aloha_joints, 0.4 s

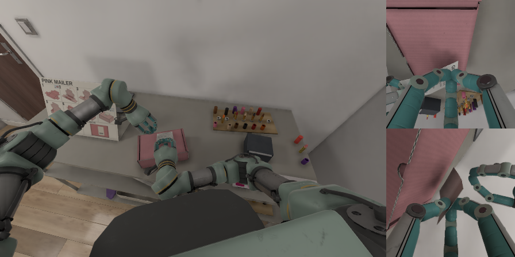R joints 41 11 -86 114 15 -125 124, 499 15 142, 94 -2 -34, 34 -1 94, 0, tips 0 -9 147, 6 5 147, -6 4 147. L joints 72 24 -73 75 -124 96 48, 581 68 147, 0 -34 -94, 87 46 -17, 0, tips 0 9 146, 6 -3 147, -7 -3 147. Torso joints 434. Base. Head -13 49. Camera 102 -16 666, 64 -15 -75, -23 -97 0
[1.252, 0.411, -1.272, 1.315, -2.166, 1.667, 0.846, 0.00, 0.000, 0.009, 0.146, 0.006, -0.003, 0.147, -0.007, -0.003, 0.147, 0.714, 0.196, -1.493, 1.997, 0.261, -2.185, 2.167, 0.00, 0.000, -0.009, 0.147, 0.006, 0.005, 0.147, -0.006, 0.004, 0.147, 0.434, 0.000, 0.000, 0.000, -0.230, 0.849]

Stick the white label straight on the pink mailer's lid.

[1.209, 0.281, -1.286, 1.186, -2.198, 1.595, 0.865, 0.00, 0.000, 0.005, 0.144, 0.002, 0.000, 0.144, -0.003, 0.000, 0.144, 0.722, 0.193, -1.419, 1.975, 0.442, -2.155, 2.122, 0.00, 0.000, -0.004, 0.145, 0.002, 0.001, 0.144, -0.002, 0.001, 0.144, 0.433, 0.000, 0.000, 0.001, -0.230, 0.849]
